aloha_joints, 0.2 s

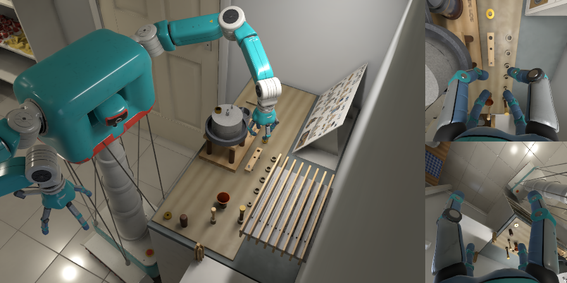R joints 65 91 -38 124 -67 104 144, 328 -360 372, 0 0 -100, 0 100 0, 126, tips 0 -73 123, 72 0 123, 0 72 123, -72 0 123. L joints 97 61 -104 83 -70 72 90, 528 325 233, 0 1 -100, 57 82 1, 46, tips 0 34 122, 26 0 121, 0 -26 121, -27 0 121. Torso joints 591. Base. Camera 952 -543 1279, -39 52 -76, 79 61 1
[1.687, 1.068, -1.807, 1.444, -1.227, 1.255, 1.563, 0.37, 0.000, 0.034, 0.122, 0.026, 0.000, 0.121, 0.000, -0.026, 0.121, -0.027, 0.000, 0.121, 1.142, 1.595, -0.656, 2.165, -1.174, 1.810, 2.506, 1.00, 0.000, -0.073, 0.123, 0.072, 0.000, 0.123, 0.000, 0.072, 0.123, -0.072, 0.000, 0.123, 0.591, 0.000, 0.000, 0.000]

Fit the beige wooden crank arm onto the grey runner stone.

[1.603, 1.028, -1.834, 1.430, -1.268, 1.149, 1.575, 0.36, 0.000, 0.035, 0.123, 0.035, 0.000, 0.123, 0.000, -0.035, 0.123, -0.035, 0.000, 0.123, 1.143, 1.594, -0.656, 2.165, -1.174, 1.811, 2.506, 1.00, 0.000, -0.073, 0.123, 0.072, 0.000, 0.123, 0.000, 0.072, 0.123, -0.072, 0.000, 0.123, 0.591, 0.000, 0.000, 0.000]
